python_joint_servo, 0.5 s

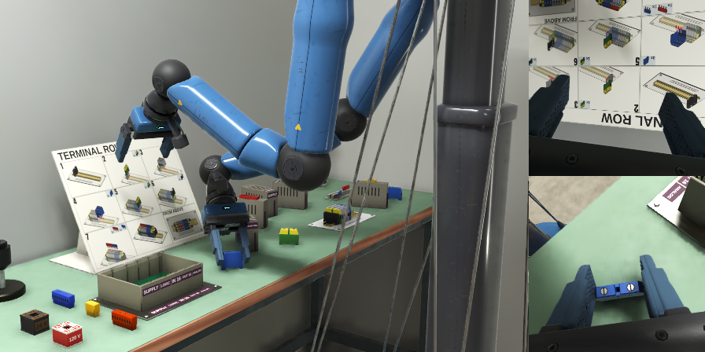R joints -36 22 52 42 -91 66, 335 151 31, -57 42 -71, 59 81 0, 48. L joints 9 -1 125 19 -86 -24, 532 216 248, 63 -23 -74, 34 94 0, 94. Torso joints 677. Base. Camera -564 1248 490, 59 -79 -20, -80 -60 0
right.servo_j([-0.622, 0.392, 0.910, 0.734, -1.594, 1.154])
right.gripper.move(0.048)
left.servo_j([0.161, -0.017, 2.178, 0.331, -1.500, -0.419])
left.gripper.move(0.094)
torso.move(0.677)
base.move(0.000, 0.000, 0.000)

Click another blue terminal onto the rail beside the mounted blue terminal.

right.servo_j([-0.622, 0.380, 0.955, 0.734, -1.619, 1.176])
right.gripper.move(0.036)
left.servo_j([0.160, -0.017, 2.179, 0.330, -1.501, -0.419])
